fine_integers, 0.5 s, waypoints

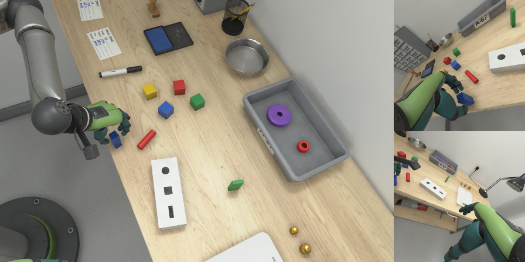R 513 0 236, 0 0 -100, 90 43 0, 96, tips 15 -12 123, 24 105 124, 6 106 125, -10 40 66, -21 39 60. L 481 352 63, 0 0 -100, -54 -84 0, 35, tips 15 -22 125, 24 -72 126, 6 -72 125, -9 -40 65, -21 -39 59. Camera 720 47 814, -4 46 -89, 96 26 10
51284,10,23557,-16723,-26592,3,9600,1504,-1230,12298,2368,10536,12435,605,10630,12534,-998,3973,6599,-2139,3885,5967,48061,35202,6255,30119,-8818,-45,3534,1517,-2164,12452,2406,-7174,12572,620,-7221,12541,-946,-4025,6546,-2148,-3884,5927

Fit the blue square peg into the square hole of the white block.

51278,-1,23567,-16723,-26596,0,9600,1492,-1200,12307,2375,10542,12433,543,10631,12533,-1008,3989,6671,-2062,3904,5950,47979,35192,5364,30159,-8789,0,1793,1528,-3005,12456,2408,-6041,12577,618,-6272,12544,-951,-4027,6549,-2131,-3878,5929
